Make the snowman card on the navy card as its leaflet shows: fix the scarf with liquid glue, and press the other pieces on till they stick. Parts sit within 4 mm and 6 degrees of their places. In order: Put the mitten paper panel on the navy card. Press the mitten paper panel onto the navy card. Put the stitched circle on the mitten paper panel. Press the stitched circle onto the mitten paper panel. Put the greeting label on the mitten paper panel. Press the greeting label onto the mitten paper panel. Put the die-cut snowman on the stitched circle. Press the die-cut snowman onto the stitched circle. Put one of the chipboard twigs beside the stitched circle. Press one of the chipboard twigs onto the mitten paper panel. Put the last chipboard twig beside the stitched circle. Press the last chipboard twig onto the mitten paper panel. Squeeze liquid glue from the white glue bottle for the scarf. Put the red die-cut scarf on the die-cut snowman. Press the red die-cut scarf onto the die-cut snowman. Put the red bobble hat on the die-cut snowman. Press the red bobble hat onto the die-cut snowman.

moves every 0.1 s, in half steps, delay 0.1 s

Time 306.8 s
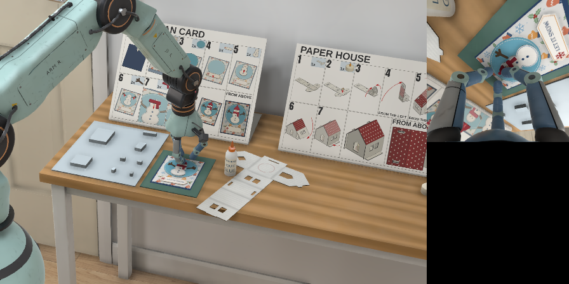C530 R498743654505599513401507490020t500481646i514508645m483510647e455620598

R500496500i511507504
R500482500
R499460498498500501500i510506503m499500500
R498442494496500502500t500494501i505503500m494503500
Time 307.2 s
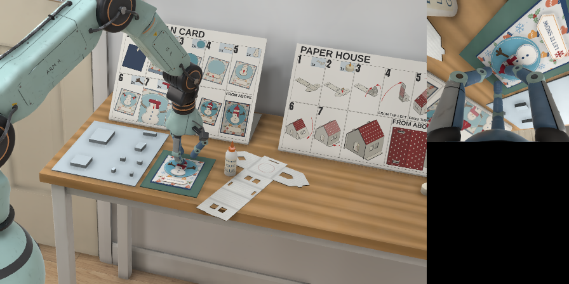C530 R498741654505599513401507490029t500479646i522513648m482511647e454619597

R493436483494500502500t500482501i511506498m484509500
R490438470493500503500t500471500i519510497m475514500
R485448454491500504500t500473500i520511498m476514500
R481456443491500504500
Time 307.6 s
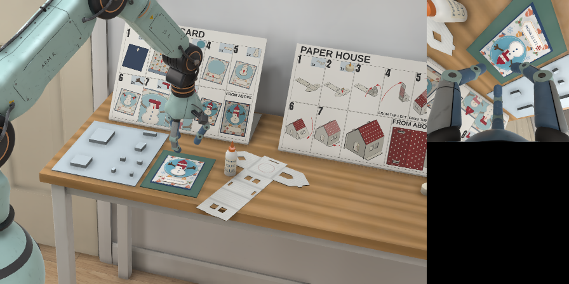C530 R496727650504599509401505490059t500462647i533519648m469518647e451609593

R479460439492500506500
R483462442492500506500
R483468449493500503500
R485474459494500502500
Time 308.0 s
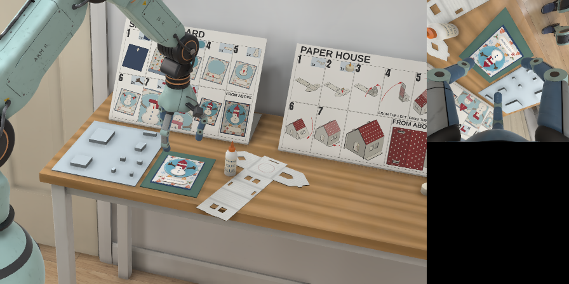C530 R492718637501600504400501490092t500446647i547527647m453527647e447599586

R490482470494500502500m499500500
R495490483
R499496492
hold
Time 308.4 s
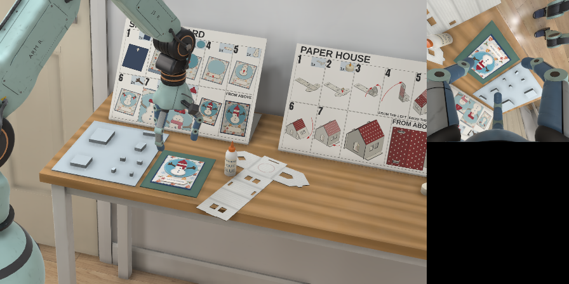C530 R489714630500600501400500490093t500446647i547527646m453527647e445594582

hold
hold
hold
hold
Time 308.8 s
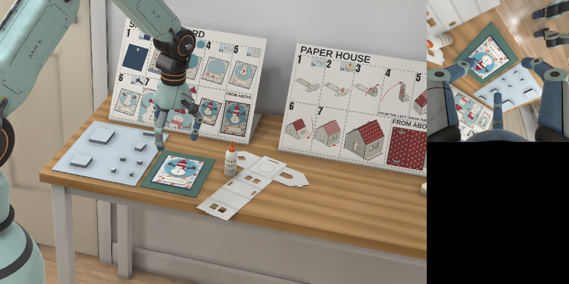C530 R489714630499600500400500490093t500446647i547527646m453527647e445594581

hold
hold
hold
hold
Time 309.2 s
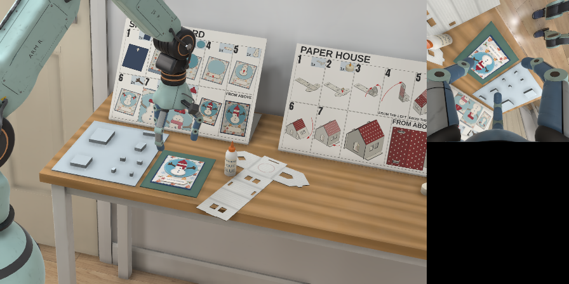C530 R489714630499600500400499490093t500446647i547527646m453527647e445594582

done
